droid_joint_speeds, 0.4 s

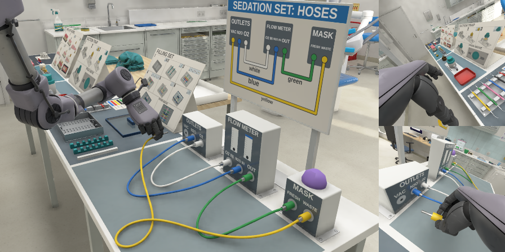R joints 15 -7 74 -45 -94 124, 484 -338 945, 27 -11 -96, -45 -89 -3, 10, tips 14 34 124, 22 60 125, 5 58 125, -12 43 56, -28 40 51. L joints 15 -2 116 -24 -93 43, 516 321 1141, 21 -10 -97, -66 -75 -6, 96, tips 15 12 123, 26 -105 124, 5 -106 125, -16 -106 122, -40 -102 103. Torso joints 627. Base. Camera -436 -866 1430, 84 37 -39, 40 -92 0

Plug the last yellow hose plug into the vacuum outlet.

[0.33, 0.06, -0.60, 0.07, -0.01, 0.42, 1.00, 0.000, 0.000, 0.000, 0.000, 0.000, 0.000, 0.000, 0.000, 0.000, 0.000, 0.000, 0.000, 0.000, 0.000, 0.000, 0.00, 0.01, 0.00, 0.00, 0.00, 0.00, 0.00, 0.000, 0.000, 0.000, 0.000, 0.000, 0.000, 0.000, 0.000, 0.000, 0.000, 0.000, 0.000, 0.000, 0.000, 0.000, 0.000, 0.000, 0.000, 0.000]
